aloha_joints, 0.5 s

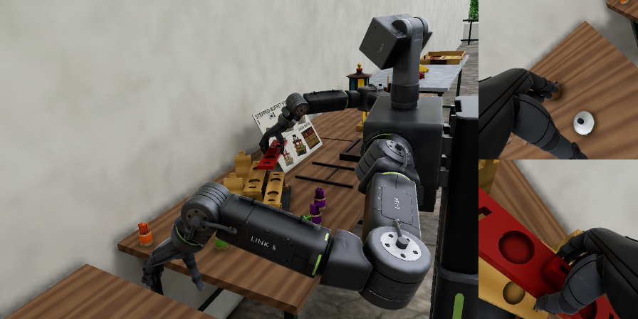R joints 78 70 -76 116 65 -65 40, 519 -276 198, -1 0 -100, 99 16 -1, 52, tips 13 8 105, 17 72 105, 3 72 105, -11 72 103, -23 68 92. L joints 121 106 -104 101 88 -70 -4, 401 550 251, 0 0 -100, -100 0 0, 81, tips 13 10 103, 18 -89 104, 3 -90 105, -11 -90 102, -24 -88 86. Torso joints 738. Base. Camera -9 1044 728, 43 -83 -36, -90 -42 -9
[2.110, 1.844, -1.810, 1.771, 1.528, -1.230, -0.070, 1.00, 0.013, 0.010, 0.103, 0.018, -0.089, 0.104, 0.003, -0.090, 0.105, -0.011, -0.090, 0.102, -0.024, -0.088, 0.086, 1.361, 1.226, -1.333, 2.025, 1.126, -1.128, 0.703, 0.64, 0.013, 0.008, 0.105, 0.017, 0.072, 0.105, 0.003, 0.072, 0.105, -0.011, 0.072, 0.103, -0.023, 0.068, 0.092, 0.738, 0.000, 0.000, 0.000]

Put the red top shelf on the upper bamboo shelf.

[2.112, 1.844, -1.803, 1.770, 1.530, -1.239, -0.070, 1.00, 0.013, 0.010, 0.103, 0.018, -0.089, 0.104, 0.003, -0.090, 0.105, -0.011, -0.090, 0.102, -0.024, -0.088, 0.086, 1.503, 0.832, -1.358, 1.654, 1.202, -1.182, 0.570, 0.46, 0.013, 0.047, 0.094, 0.018, 0.048, 0.101, 0.003, 0.060, 0.103, -0.010, 0.067, 0.102, -0.023, 0.067, 0.092, 0.736, 0.000, 0.000, 0.000]
